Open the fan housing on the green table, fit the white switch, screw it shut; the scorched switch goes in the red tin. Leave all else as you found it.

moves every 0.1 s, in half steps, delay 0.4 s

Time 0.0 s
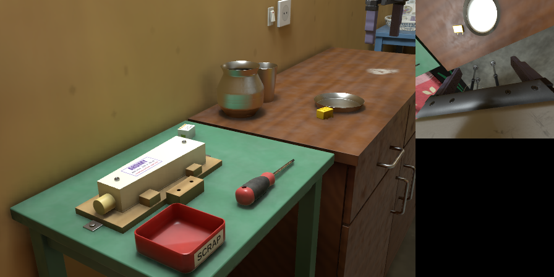C522 R601550518500600501572500569110e688510501

hold
B502503503
B507510512
B515520523
B521529533
B525536539
B526538542
B525536541
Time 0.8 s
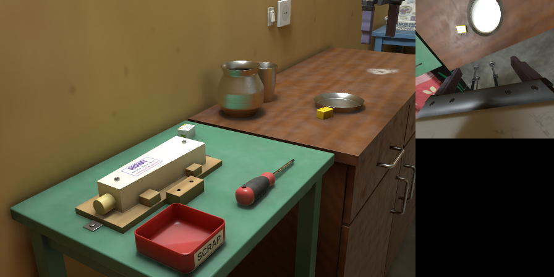C522 R593550515499600500570500572110e680511500

B522531536
B517523526
B510513515
hold
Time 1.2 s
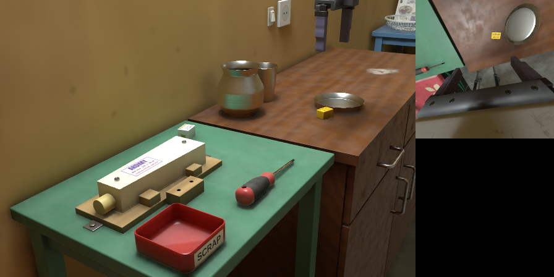C522 R560550500500600501561500579110e649510495

hold
hold
hold
hold
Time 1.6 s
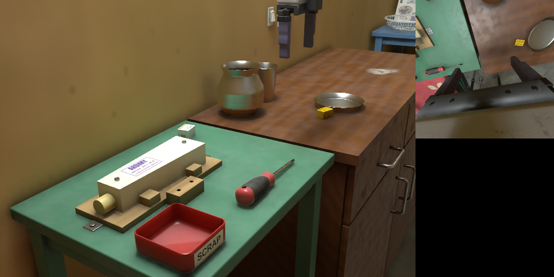C522 R546550491500600501557499582110e635510491

hold
hold
R489508473500486496460
R479518445501472490460
R466528418501456484460
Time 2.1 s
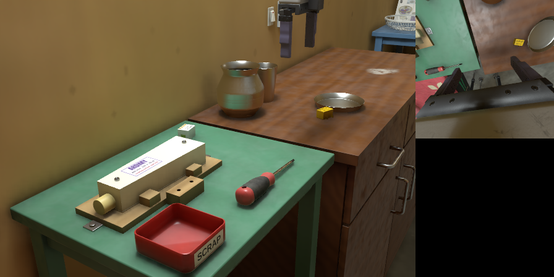C522 R547550492500600500557500582110e635510491

R459534404501448480500
R456536394501444480460
R456536392501444480460e386494504
R458536394501444480474e380494496
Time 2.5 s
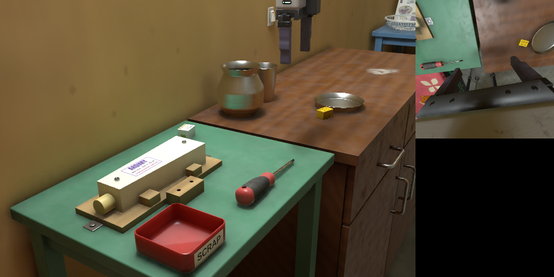C522 R543553482506600501542496591103e628510493

R456536393501444480500e371496485
R454536393501442480500e363504477
R453534395499442480500e362508467
R453534395499444480500
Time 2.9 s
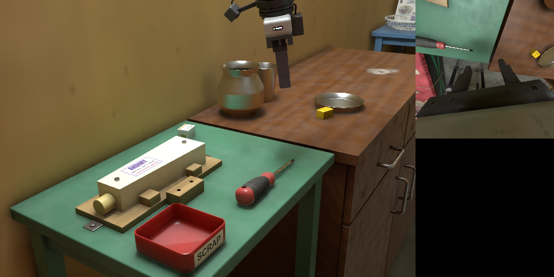C522 R534561461519598507503492600048e605509494

R455536397501444480500
R457540404501444480500
R462544416501450482500
R475544443501468490500
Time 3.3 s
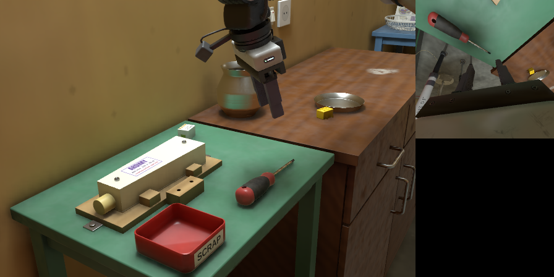C522 R525567442527595516467494594048e584510490

R488538471
R494522492
R498508500
hold
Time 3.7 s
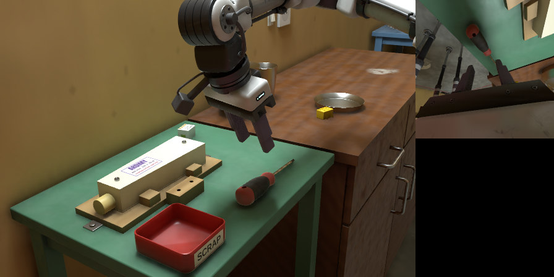C522 R517575423532591528435500576048e558515478

hold
hold
hold
R500520498500498500500
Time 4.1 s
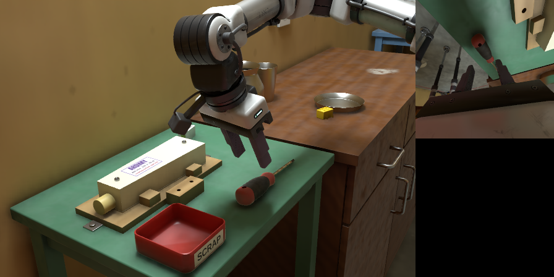C522 R516579421531591529433500574048e553518475

R502540498498496500500
R502558500498494498500
R502560502
R502554500500498500500
R500540500
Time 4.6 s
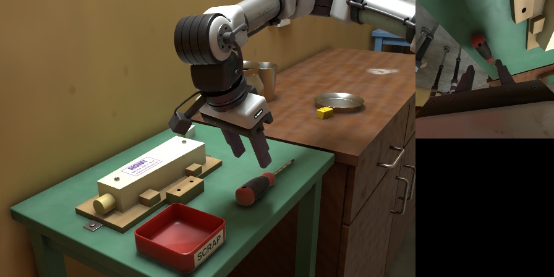C522 R516582421531591529433500574048e553520475

R500522500
hold
hold
hold
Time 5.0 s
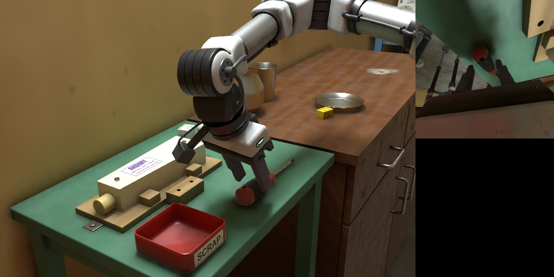C522 R516593421531591529431501572048e551526476

R500502500
R500508500
R500512500
R500512500
R500512500
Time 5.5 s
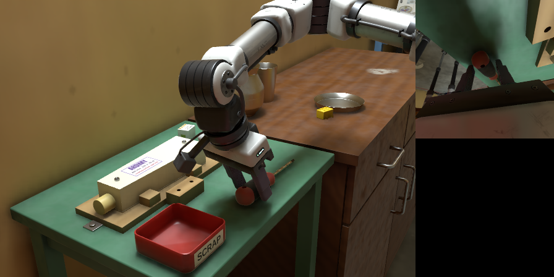C522 R516595421531591529431501572048e551526476

R500512500
R500500500
hold
hold
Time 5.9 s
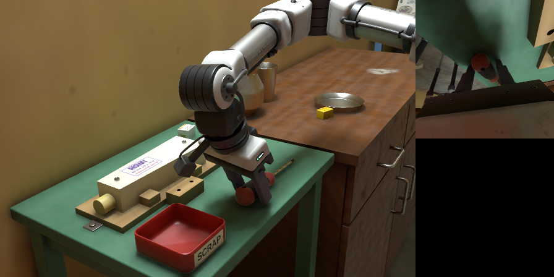C522 R516597421531591529431500572048e551527476

hold
hold
hold
hold
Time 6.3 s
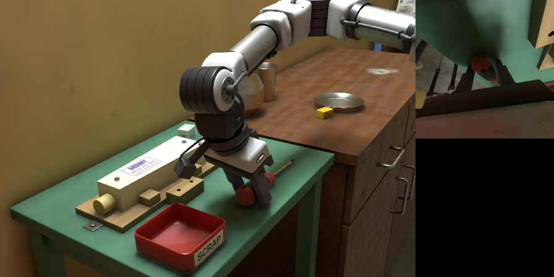C522 R516597421531591529431500572048e551527476

Re498490496
R500498500
Re500482496
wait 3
R508500506
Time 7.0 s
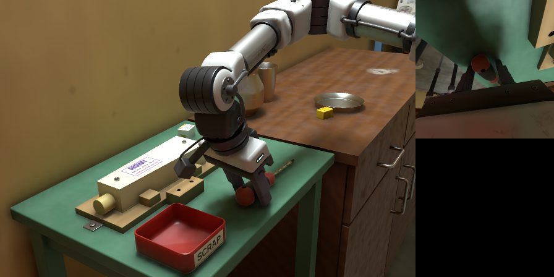C522 R516597421531591529431500572048e551525475

R513500513500500500460
R511500511500500500460
R504500504500500500460
hold
